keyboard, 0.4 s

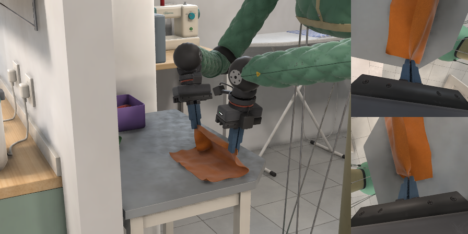R 54 474 1450, 10 93 -34, -90 -6 -44, 2. L 147 475 1254, -11 98 14, 90 4 44, 2. Base. Camera 560, 0 30 96, 100 2 0

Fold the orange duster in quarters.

R> a18 f15 s7 i3 l7 x2 L> a18 f15 s8 i4 l8 x2
